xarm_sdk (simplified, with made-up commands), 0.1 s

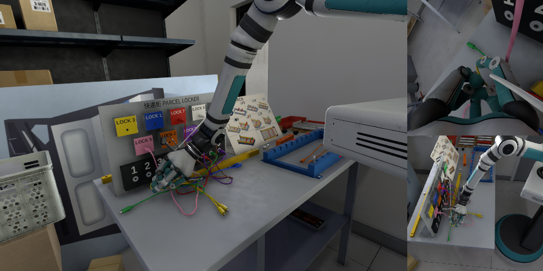R 495 515 58, -6 79 -61, 4 -61 -79, 24, tips 0 16 122, 16 -5 146, -15 -20 75, 12 -15 97, -15 -5 146. Base. Camera -130 504 386, 94 -23 -27, -26 -96 -7
arm.set_servo_cartesian([494.6, 514.6, 58.1, -127.8, 0.1, 4.0])
arm.set_gripper_position(130)
arm.move_thumb(0.0, 16.2, 122.3)
arm.move_index(16.1, -5.0, 146.5)
arm.move_middle(-14.8, -20.3, 74.6)
arm.move_ring(11.8, -14.9, 97.1)
arm.move_little(-14.9, -5.2, 146.2)
base.move(0.0, 0.0, 0.0)

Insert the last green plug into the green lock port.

arm.set_servo_cartesian([497.9, 530.9, 57.9, -126.7, 0.3, 12.0])
arm.set_gripper_position(170)
arm.move_thumb(0.0, 27.4, 101.9)
arm.move_index(15.6, -5.3, 146.4)
arm.move_middle(-13.0, -17.7, 90.4)
arm.move_ring(12.0, -16.9, 92.8)
arm.move_little(-15.7, -4.3, 146.2)
